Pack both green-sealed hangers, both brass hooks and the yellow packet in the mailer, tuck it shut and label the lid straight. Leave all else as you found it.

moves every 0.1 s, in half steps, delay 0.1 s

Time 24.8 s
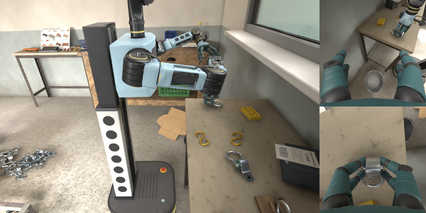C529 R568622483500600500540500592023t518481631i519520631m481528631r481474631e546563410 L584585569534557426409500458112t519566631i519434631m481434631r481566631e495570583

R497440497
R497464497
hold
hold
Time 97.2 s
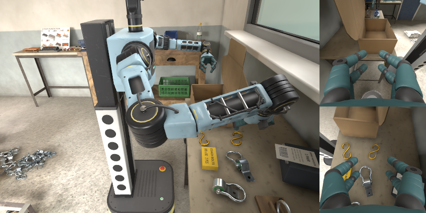C529 R573591379510580559599491496063t518460631i519540631m481540631r481460631e492562340 L576594535493542410400500508025t518521632i519479631m481480631r481521631e503561585

R489546471450488504500
R489548473450488504500
R489550475450488504500
R489550475452490504500
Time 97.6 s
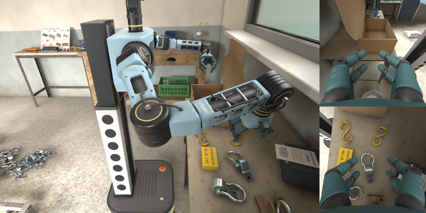C529 R571599374504593537600493505063t518460631i519540631m481540631r481460631e494561340 L576594535493542410400500508025t518521632i519479631m481480631r481521631e503561585

R489552475452490504500
R489552475452488504500
R489548477452488504500
R492534483464492502500
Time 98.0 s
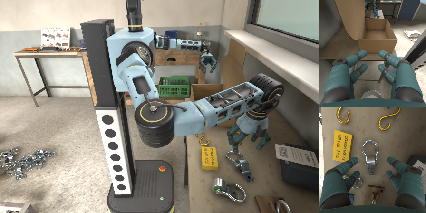C529 R570608370501599512599498512063t518460631i519540631m481540631r481460631e496563341 L576594535493542410400500508025t518521632i519479631m481480631r481521631e503561585

hold
hold
hold
R498500500
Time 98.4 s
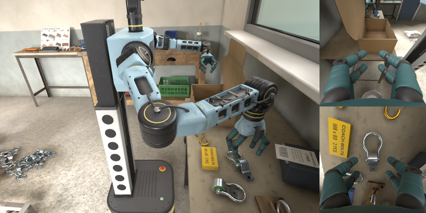C529 R569611368500600500599500515063t518460631i519540631m481540631r481460631e497564342 L576594535493542410400500508025t518521632i519479631m481480631r481521631e503561585

hold
R498504500t500501500i500499500m500499500r500501500
R498528500500498500500t500505500i500493500m500493500r500507500
R500554498502496500500t500503500i500497500m500497500r500503500
R500570498t500504500i500494500m500494500r500506500
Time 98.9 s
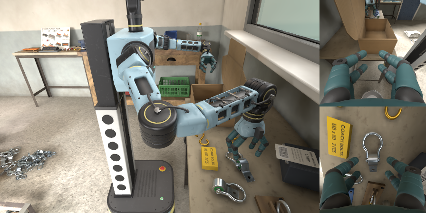C529 R569613368500600500599500516058t518463631i519537631m481537631r481463631e497564342 L576594535493542410400500508025t518521632i519479631m481480631r481521631e503561585

R500572498500496498500t500499500i500501500m500501500r500499500
R498564500t500499500
R498554500500498498500
R498536500
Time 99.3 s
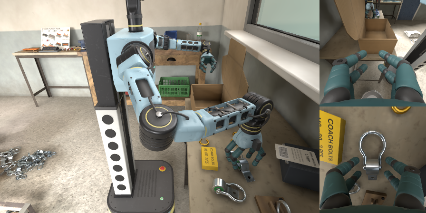C529 R570624368500600500598500518057t518463631i519536631m481536631r481464631e497567343 L576594535493542410400500508025t518521632i519479631m481480631r481521631e503561585

hold
hold
hold
hold
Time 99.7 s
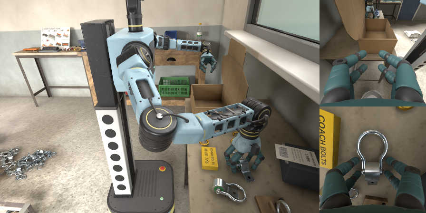C529 R570628368500600500598500518057t518463631i519537631m481537631r481463631e497569344 L576594535493542410400500508025t518521632i519479631m481480631r481521631e503561585

hold
R498502500
R498506500
hold
R498506500
hold
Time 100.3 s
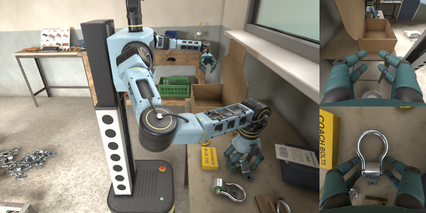C529 R570628368500600500598500518057t518463631i519537631m481537631r481463631e497569344 L576594535493542410400500508025t518521632i519479631m481480631r481521631e503561585

hold
R498498500t500501500i500499500m500499500r500501500
R498492500500502500500t500505500i500493500m500493500r500507500
Rt500509499i500487498m500487498r500513498
R498488500t500512498i500482497m500481497r500519497
R496474500t500512498i500483496m500483496r500517496
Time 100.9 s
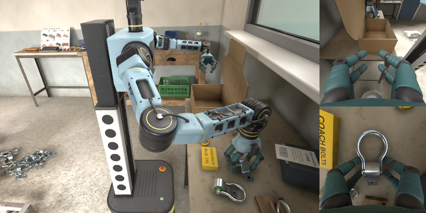C529 R570627368500600500599500517047t518468631i519531631m481531631r481469631e497569344 L576594535493542410400500508025t518521632i519479631m481480631r481521631e503561585

R498454500t500512498i500485497m500486497r500514497
R498436500t500512498i500484496r500509498
R498432500i500483496
R498446500
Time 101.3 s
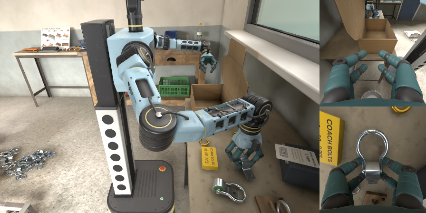C529 R570622368500600500599500517037t518473630i519527630m481520629r481480629e497567343 L576594535493542410400500508025t518521632i519479631m481480631r481521631e503561585

Rm500491497
R498484500
R498492500
hold
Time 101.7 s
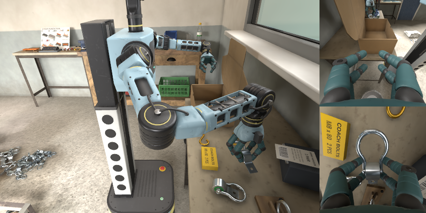C529 R570616368500600500599500517037t518473630i519526631m481520629r481480629e497565342 L576594535493542410400500508025t518521632i519479631m481480631r481521631e503561585

hold
hold
R498492500e502488500 L498492500e504492500
R498482500e502480500 L498484500e504484500
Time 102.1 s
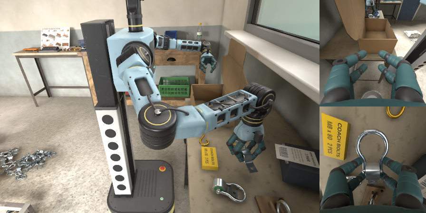C529 R570616368500600500599500517037t518473630i519526631m481520629r481480629e497565342 L576594535493542410400500508025t518521632i519479631m481480631r481521631e503561585

R498468500e502466500 L498470500e504470500
R496456500e502456500 L496456500e504458498
R498442500e502446502 L496442500e504448500
R498430500e504440502 L496432500e502440500
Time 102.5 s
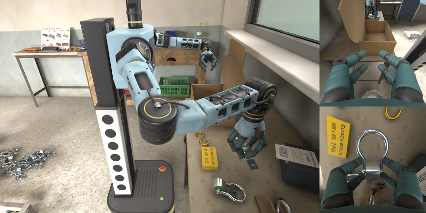C529 R570611368500600500599500517037t518473630i519526631m481520629r481480629e497561342 L576589535493542410400500508025t518521632i519479631m481480631r481521631e503557585

R498426500e504438502 L498426500e504438500
R498428500e504438502 L498430500e504438500
R498430500e502440502 L498432498e504440500
R498434500e502440502 L498436498e504440500
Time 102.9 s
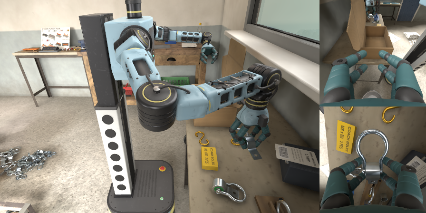C529 R570600368500600500599500517037t518473630i519526631m481520629r481480629e497551342 L576579535493542410400500508025t518521632i519479631m481480631r481521631e503548585

R498436500e502440502 L498436500e504442498
R498436500e502440502 L496438500e504440498
R498436500e502440502 L496438500e504440498
R496436500e502438502 L496440500e504438498
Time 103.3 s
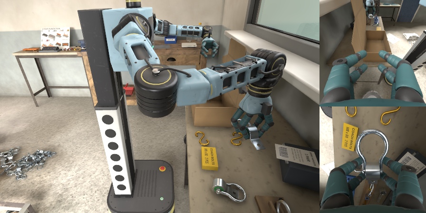C529 R570590368500600500599500517037t518473630i519526631m481520629r481480629e497542342 L576569535493542410400500508025t518521632i519479631m481480631r481521631e503538585

R496434500e502438500 L498436500e504438498
R498436498e502438500 L498438500e504440498
R498436500e502440502 L498436500e504440498
R498438500e502440502 L496438500e504440498
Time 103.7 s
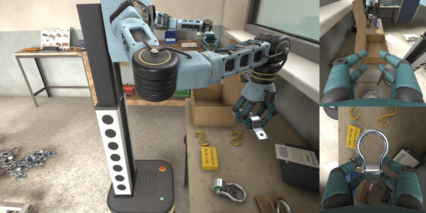C529 R570581368500600500599500517037t518473630i519526631m481520629r481480629e497532342 L576559535493542410400500508025t518521632i519479631m481480631r481521631e503528585

R498434500e502440502 L496436500e504440498
R498434500e502438502 L496436500e504440498
R496438500e502438502 L496440498e504440498
R496446500e502440502 L498448498e506442497
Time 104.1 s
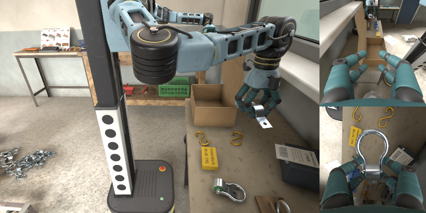C529 R570571368500600500599500517037t518473630i519526631m481520629r481480629e497522342 L576549535493542410400500508025t518521632i519479631m481480631r481521631e503518585

R496458500e502452502 L498460500e506452497
R498470498e502468502 L498472500
hold
R498490500
